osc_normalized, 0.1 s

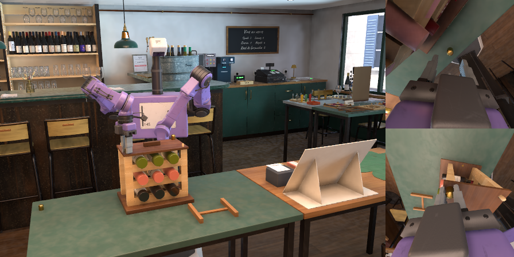R 590 -113 1080, 1 0 -100, -78 -63 -1, 21. L 296 31 891, 0 0 -100, -64 -77 0, 56. Base. Camera 2091 110 1507, -97 4 -22, 5 100 -2

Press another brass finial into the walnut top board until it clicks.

[0.000, 0.000, 0.000, 0.000, 0.000, 0.000, 1.00, -0.006, 0.003, -0.038, 0.000, 0.000, 0.000, -0.18, 0.000, 0.000, 0.000]
